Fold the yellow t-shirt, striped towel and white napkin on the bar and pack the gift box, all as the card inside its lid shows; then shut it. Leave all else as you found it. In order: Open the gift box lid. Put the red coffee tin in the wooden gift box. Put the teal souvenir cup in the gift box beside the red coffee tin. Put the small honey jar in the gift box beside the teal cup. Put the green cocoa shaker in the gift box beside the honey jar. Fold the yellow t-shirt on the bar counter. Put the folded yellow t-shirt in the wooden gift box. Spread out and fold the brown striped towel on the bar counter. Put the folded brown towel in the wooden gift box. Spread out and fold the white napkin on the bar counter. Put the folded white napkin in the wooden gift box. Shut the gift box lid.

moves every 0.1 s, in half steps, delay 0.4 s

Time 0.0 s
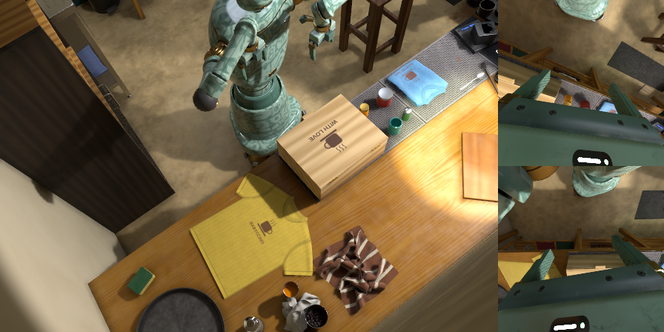C563 R457830518499600500568500573110e413807470 L526847548499600500568500573110e567808606

hold
R503498497497500497500 L506494503497500497500
R511498491493502493500 L514484506493502493500
R521496484484504487500 L524472510487506490500
R528494477479506482500 L534462514483508486500
R532492473476508479500 L541456515479508482500
R534492472476508479500 L541454515479508479500
R535492473476508479500 L541454515480508480500
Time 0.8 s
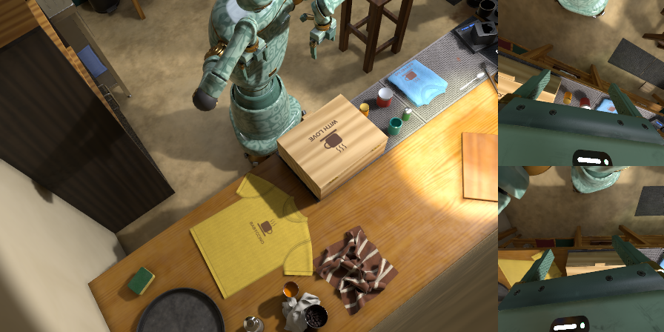C563 R459830516503600497569500572110e413806470 L528845549502600497569501573110e567807607

R534492474476508479500 L542454514479508482500
R532490473474508477500 L542452514479508482500
R534490472476508476500 L541452515480506480500
R534490472476506476500 L540452514480506480500
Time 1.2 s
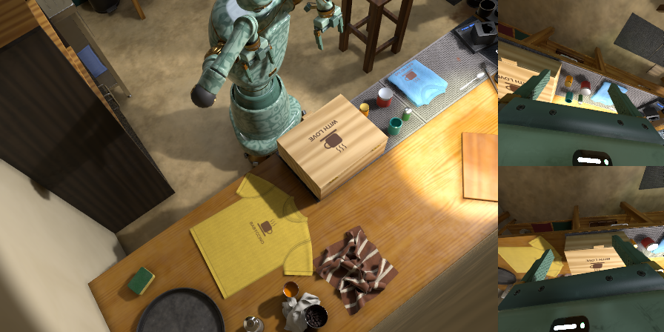C563 R465829511516597480573502568110e412803471 L536836552515597482573502568110e568802618

R532490473476506479500 L540452514479508482500
R528490477479506482500 L535458513480508483500
R523492483483506486500 L528466511486506486500
R511494489490504490500 L516480507491502492500
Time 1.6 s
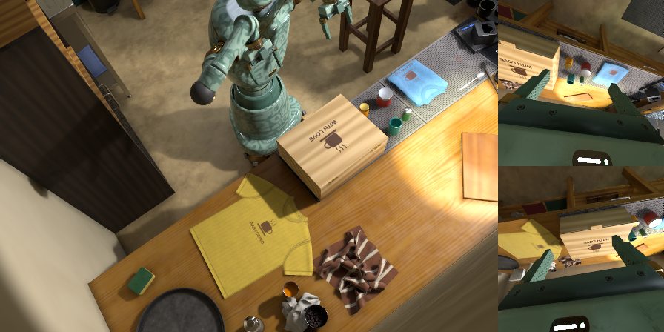C563 R473827505530588462577501564110e412801473 L545827555526591467577501564110e568800629

L506490503
R501498499499500499500
hold
R499500501
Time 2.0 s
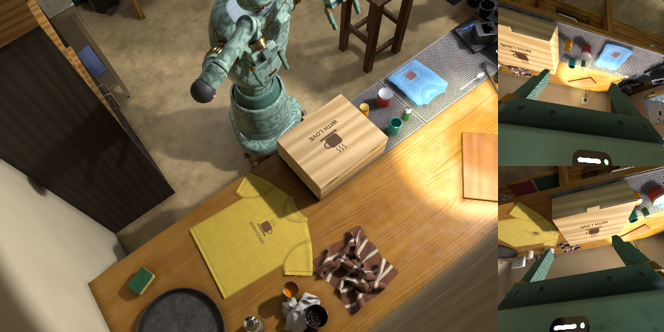C563 R478825501538578449580501560110e412799474 L552819558534583455580500560110e567801639

B501500499
B504500497
L500500500 B507500495
B511499493
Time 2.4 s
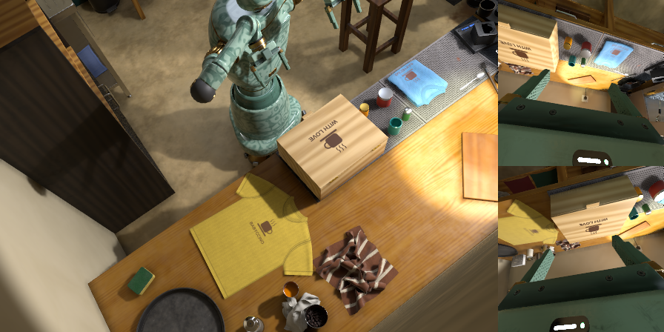C563 R479825500539577449580500560110e412799474 L553818558534582454580500560110e567801640

B515499490
B518499488
B521499486
B523498484
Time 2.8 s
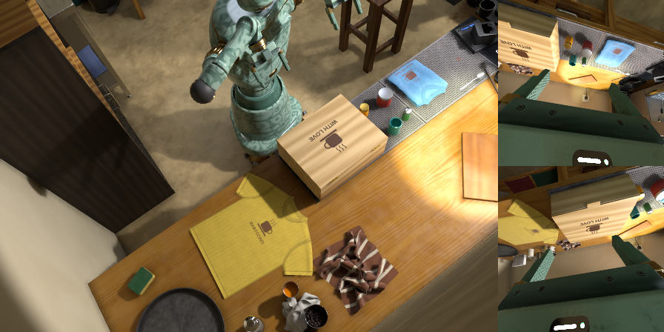C563 R479825498538577448581500559110e412799473 L553818555534582454580500559110e569801638

B525498482
B526498482
B527499482
B527499481
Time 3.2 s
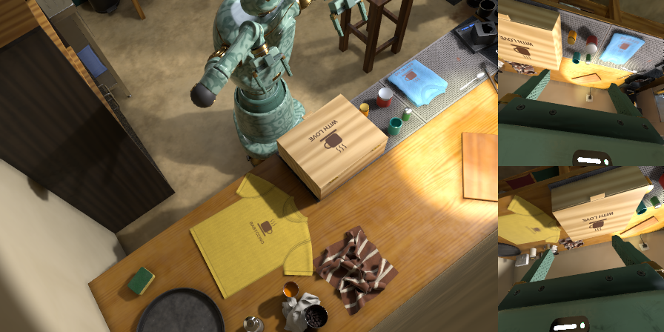C563 R480825491536577447583500556110e413799469 L557818545532582453583500556110e575801628

B527498481
B527498482
B525498483
B523499484
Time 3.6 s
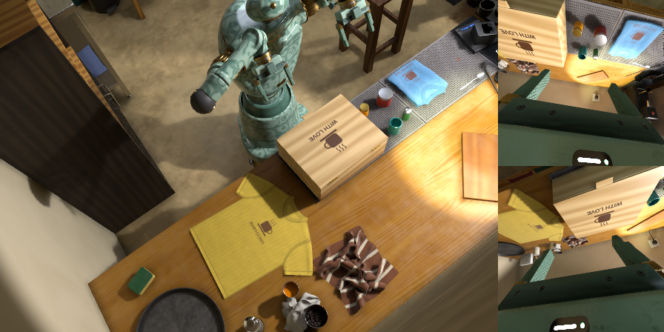C563 R482825481533577445585500552110e413799462 L561818531530582451585500552110e583801613

B520499486
B517499488
B514499490
B511499492
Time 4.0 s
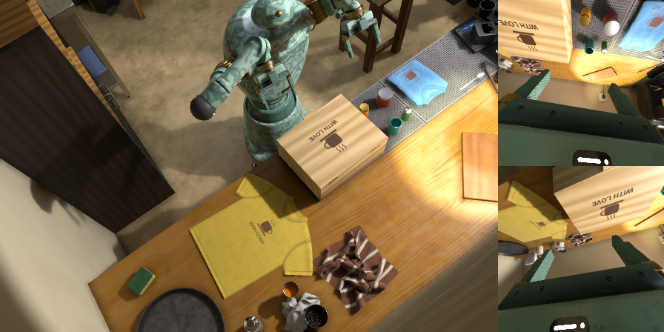C563 R483825471530577443588500547110e413799456 L565818516527582450588500547110e591801598

B508500495
hold
hold
hold
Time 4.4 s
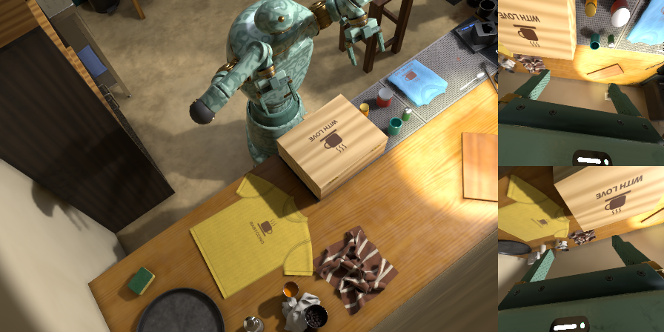C563 R483825464528577442590500544110e413799451 L566818507525582449590500544110e596801586

hold
hold
hold
hold
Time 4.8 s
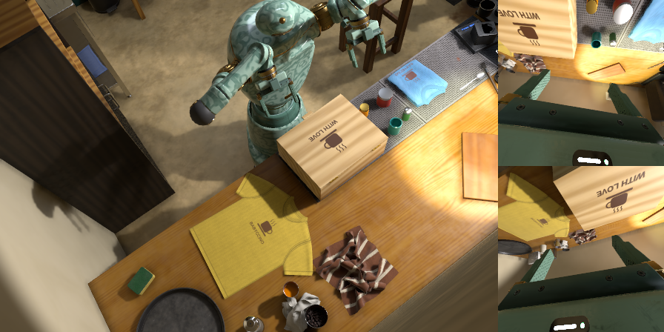C563 R483825463528577442590500544110e413799450 L567818506525582449590500544110e597801584

R509510511503498503497
R521524521507496504492
R535538532511492506500
R544548541513490507495
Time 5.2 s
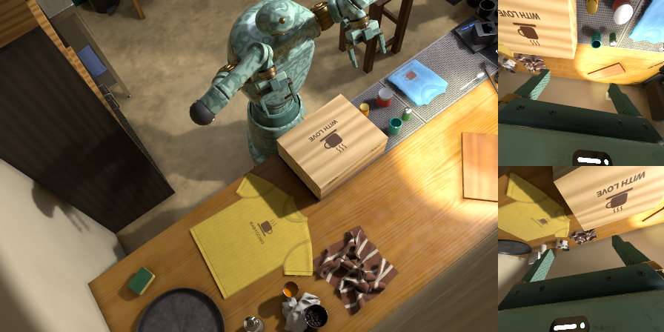C563 R483825463528577442590500544110e413799450 L567818506525582449590500544110e597801584

R547552544514490508500
R548554545514490508494
R550554546517490508500
R550554546517490508495e582536488
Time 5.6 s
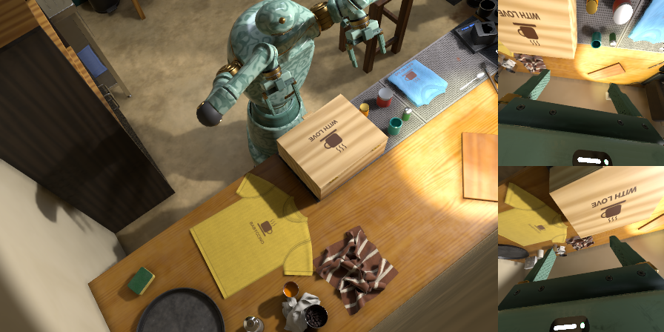C563 R489831468528581448588500547097e419799448 L567818506525582449590500544110e597801584

R548552545516490507500e578542490
R544554544514488508500
R531562531511492506500
R517572517506496503500
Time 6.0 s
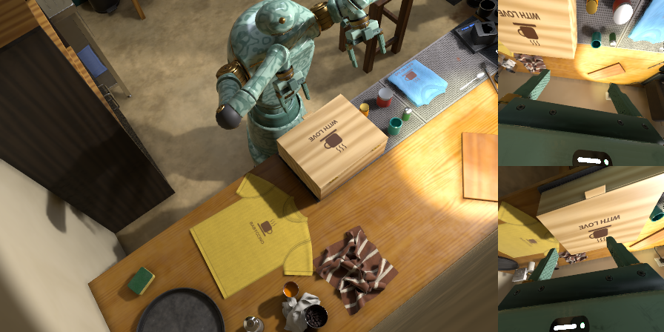C563 R499843478525587458585501553086e436803446 L567818506525582449590500544110e597801584

R506576506
R501576504
R499564501
R500546500e506540491
